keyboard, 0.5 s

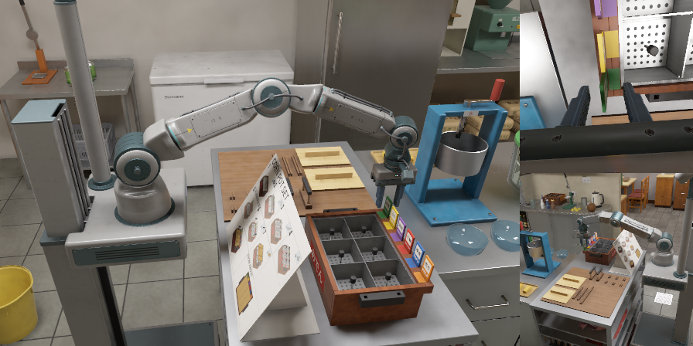R 376 706 998, 0 100 0, -99 0 -13, 42. Base. Camera 859, 1 52 85, 100 -1 0

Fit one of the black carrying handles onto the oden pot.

> a13 r35 w9
